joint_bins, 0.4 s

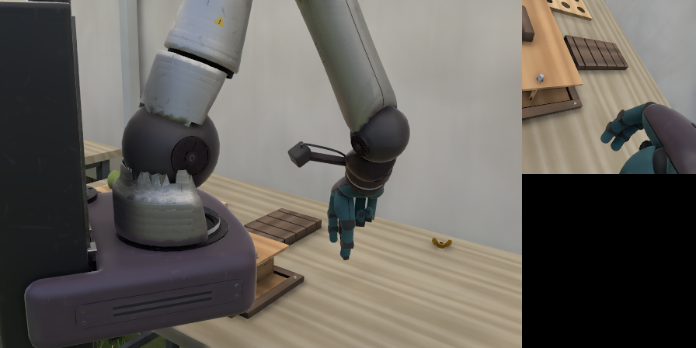R joints -11 22 -21 134 74 46 -142, 354 71 154, 0 0 -100, 35 94 0, 46, tips 15 16 124, 24 77 126, 6 77 126, -10 40 66, -22 39 60. Torso joints 736. Base. Camera -82 -628 515, 37 88 -29, 93 -37 3

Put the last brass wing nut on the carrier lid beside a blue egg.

122 142 137 111 140 122 138 95 128 132 128 128 123 128 128 125 128 128 128 128 128 128 128 128 128 128 128
